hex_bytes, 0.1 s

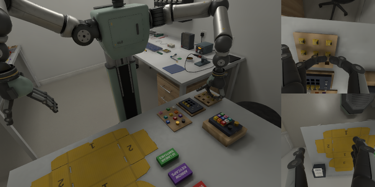R -429 340 428, 0 100 0, 89 0 46, 126, tips 0 -75 145, 23 74 147, 0 74 147, -23 74 147. L 362 574 730, 0 100 0, 47 0 -88, 3, tips 0 11 129, 23 -101 130, 0 -10 131, -23 -101 131. Base. Camera 603, -6 56 82, 99 10 0

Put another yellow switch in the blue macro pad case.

800800800800800800000800800800800800800800800800800800800800800800800800800F90800800800800800800800800800800800800800800800
